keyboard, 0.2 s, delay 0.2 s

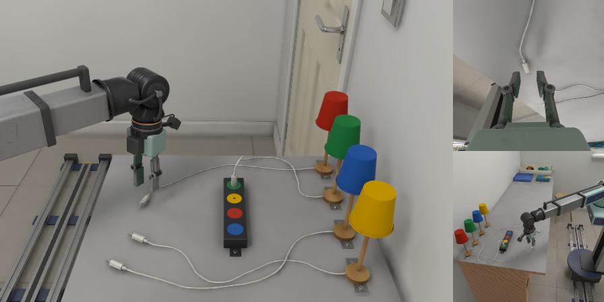R -175 632 796, -8 99 -13, 85 0 -53, 32. Camera 692, 1 56 83, 100 -1 0

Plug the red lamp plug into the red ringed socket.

> f2 k3 q3 j1
